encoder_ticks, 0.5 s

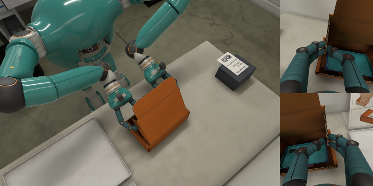R joints 142 56 -109 132 -144 86 36, 577 -92 108, 88 -5 -47, -9 -99 -7, 7, tips 0 -11 145, 12 12 146, -12 13 147. L joints 147 53 -114 131 -143 85 41, 576 89 109, 89 6 -46, 11 -99 8, 0, tips 0 5 145, 12 -8 146, -12 -10 146. Torso joints 296. Base. Camera 814 -232 794, -42 29 -86, 64 77 -5
3663,2688,809,3546,407,3029,2454,7,0,-11,145,12,12,146,-12,13,147,3718,2652,749,3540,425,3019,2513,0,0,5,145,12,-8,146,-12,-10,146,296,0,0,2048

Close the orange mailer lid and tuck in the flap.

3662,2689,809,3545,408,3028,2452,50,0,-33,146,12,33,147,-12,34,147,3716,2654,748,3537,427,3011,2509,0,0,-16,133,12,11,137,-12,9,136,296,0,0,2048
